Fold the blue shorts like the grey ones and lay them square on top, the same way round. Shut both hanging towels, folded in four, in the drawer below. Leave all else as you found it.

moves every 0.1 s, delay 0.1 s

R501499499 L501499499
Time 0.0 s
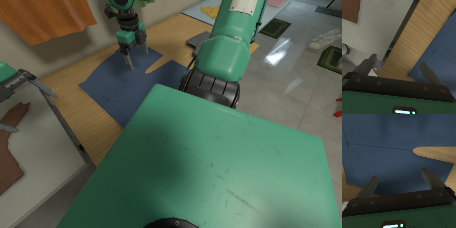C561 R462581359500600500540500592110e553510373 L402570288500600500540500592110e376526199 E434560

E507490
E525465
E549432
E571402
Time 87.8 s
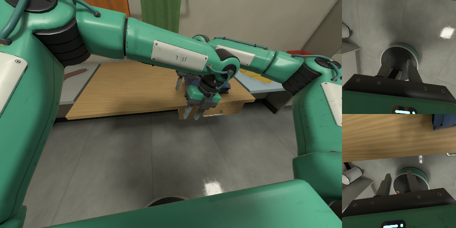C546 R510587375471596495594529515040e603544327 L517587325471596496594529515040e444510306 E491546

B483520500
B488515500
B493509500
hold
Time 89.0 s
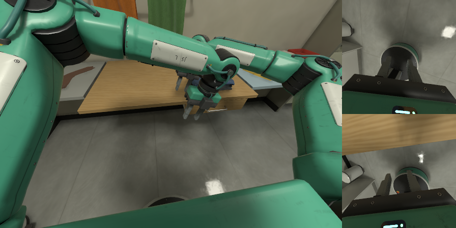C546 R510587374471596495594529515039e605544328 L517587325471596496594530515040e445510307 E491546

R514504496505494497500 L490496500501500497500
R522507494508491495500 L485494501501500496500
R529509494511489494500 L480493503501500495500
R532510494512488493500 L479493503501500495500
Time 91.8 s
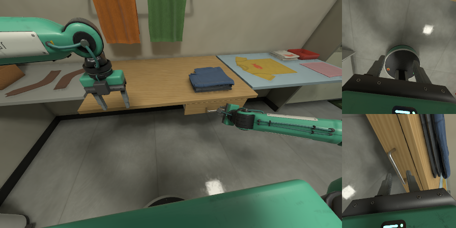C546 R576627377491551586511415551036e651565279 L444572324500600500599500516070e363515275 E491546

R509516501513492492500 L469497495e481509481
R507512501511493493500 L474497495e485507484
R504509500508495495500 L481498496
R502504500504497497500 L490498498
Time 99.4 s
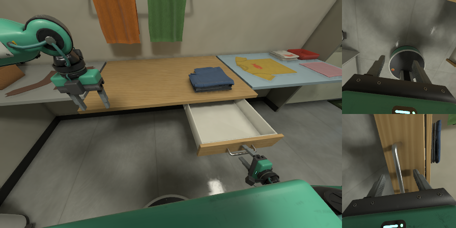C546 R589640316485534593495406534070e659554245 L430571323500600500599500516070e356519267 E491546

R500499497
R503496489
R507492480
R513486481e499475475
R520481488499500500500e495467467
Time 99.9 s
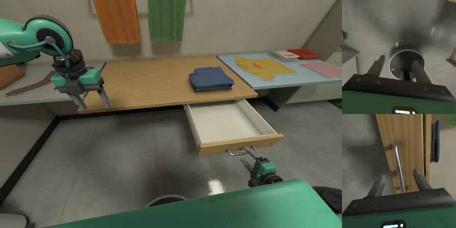C546 R592638311485534593495406534070e658548239 L430571323500600500599500516070e356519267 E491546

R531476498
R539472506
R539470510499500499500
R534470511
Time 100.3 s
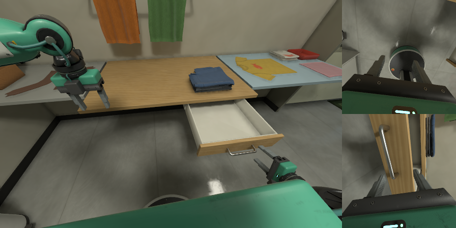C546 R606627311485535592495406535070e653531221 L430571323500600500599500516070e356519267 E491546

R519472512
R505475513
R495477520501500500500
R489478528502500501500
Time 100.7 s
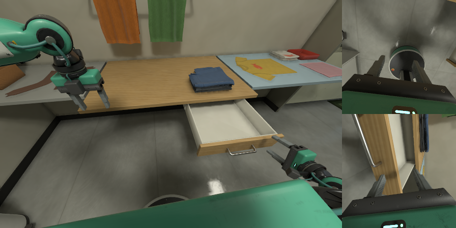C546 R613616317485536592494407536070e649525215 L430571323500600500599500516070e356519267 E491546

R484479535502500501500
R482480540502500500500
R480480543502500500500
R478481543
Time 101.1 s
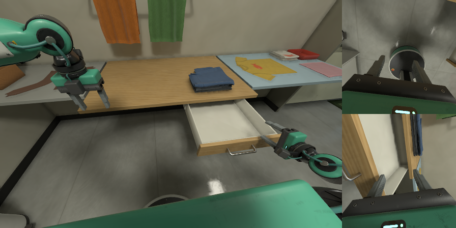C546 R606607334485534593495406534070e653528226 L430571323500600500599500516070e356519267 E491546

R477481542502500500500
R477481539
R478480534503501501500
R477480530505501501500
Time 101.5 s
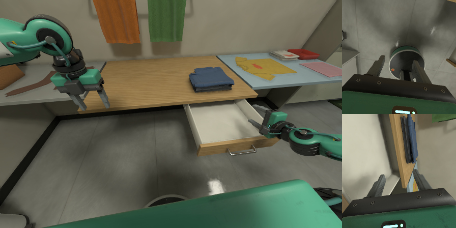C546 R596599352485532593495405532070e656534241 L430571323500600500599500516070e356519267 E491546

R474479527507500501500
R472479525507500501500
R469478523508500501500
R466479521508500501500
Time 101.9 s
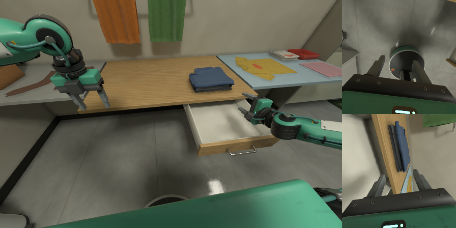C546 R584590364485523596496403523070e658549254 L430571323500600500599500516070e356519267 E491546

R464479520507500501500
R462479520507500501500
R461480520508500501500e485551543
R461481520508500501500e478548545
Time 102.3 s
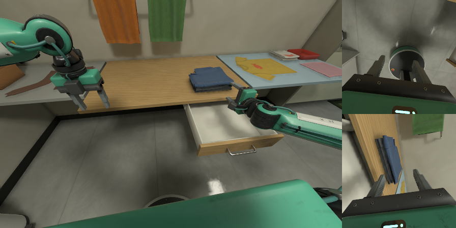C546 R568582373484513598498401513070e653572271 L430571323500600500599500516070e356519267 E491546

R461482519507500501500e473545545
R461485519507500501500e470541543
R461487520508500501500
R462489521507500502500
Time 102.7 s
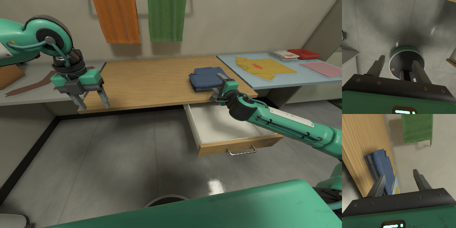C546 R551575382484502599499400502070e640590289 L430571323500600500599500516070e356519267 E491546

R464490522508500502500
R465491522508500501500
R465492522508500501500
R465492522509500501500
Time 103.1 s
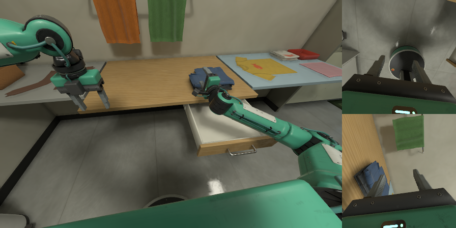C546 R535571392485491598501400491070e624602303 L430571323500600500599500516070e356519267 E491546

R464492523509499501500e462515525
R464492523508499501500e462511524
R465493523508500501500e460511522
R465494523508500501500e459510520
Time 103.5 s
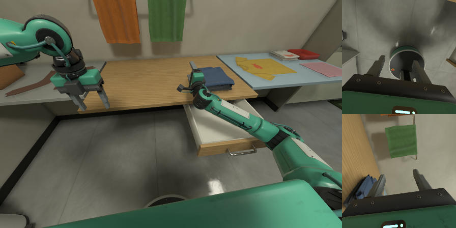C546 R520568403484478596503402478070e607607313 L430571322500600500599500516070e356519267 E491546

R465495523508500502500
R465494524508500502500
R501500500500500500500
hold
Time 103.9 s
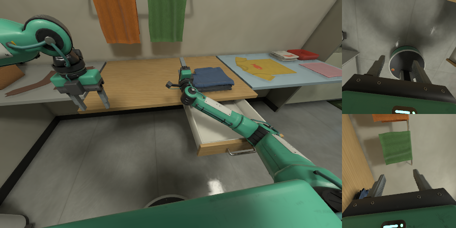C546 R511567409485471594504404471070e599609317 L430571323500600500599500516070e356519267 E491546

hold
hold
R501500499
R501500500
Re502495502
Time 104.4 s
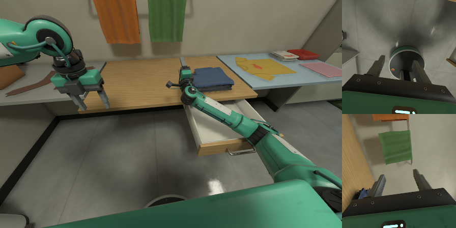C546 R511566410485470594504404471070e599609318 L430571323500600500599500516070e356519267 E491546

Re503491504
Re505489504
hold
hold
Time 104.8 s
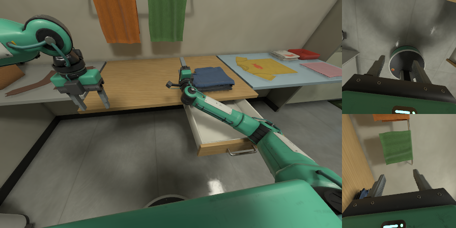C546 R511566410486470594504404471070e601605318 L430571322500600500599500516070e356519266 E491546

hold
hold
hold
Re503490504
Re509475509
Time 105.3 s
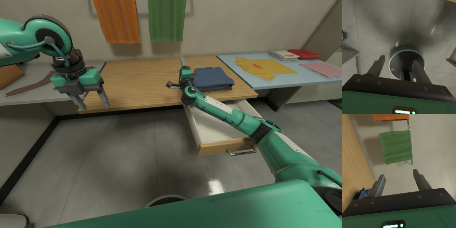C546 R511567410485471594504404471070e601604319 L430571322500600500599500516070e356519266 E491546

Re511465512
Re509463512
Re506464511
Re505464510
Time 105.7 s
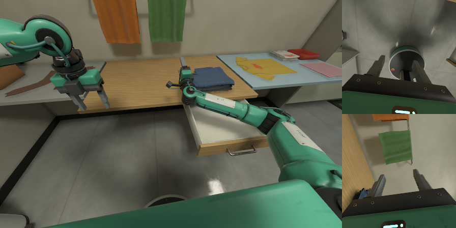C546 R511567410485470594504405470070e606588324 L430571322500600500599500516070e356519266 E491546

Re503464509
Re502464508
Re499464508
Re495465508
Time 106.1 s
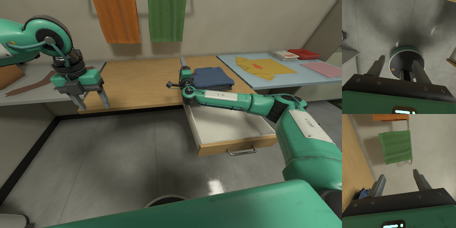C546 R511566410485470594504405470070e607572327 L430571322500600500599500516070e356519266 E491546

Re494464507
R500499499e492462507
Re490463506 Le501502502
Re488466505
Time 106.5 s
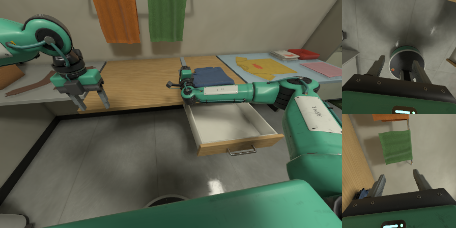C546 R511566410485470594504405470070e604556330 L430571322500600500599500516070e356519266 E491546

Re491477503
hold
hold
hold
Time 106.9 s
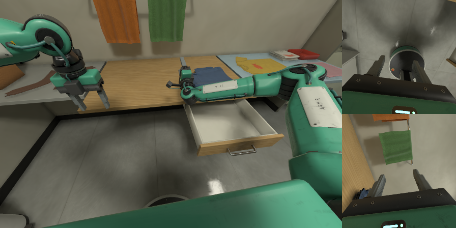C546 R511566410485470594504405471070e602550330 L430571322500600500599500516070e356519266 E491546

R501499499
hold
R500499500 L501499501500497498500
R499499500 L501499504499493495500
R498499500 L501499507499489492500
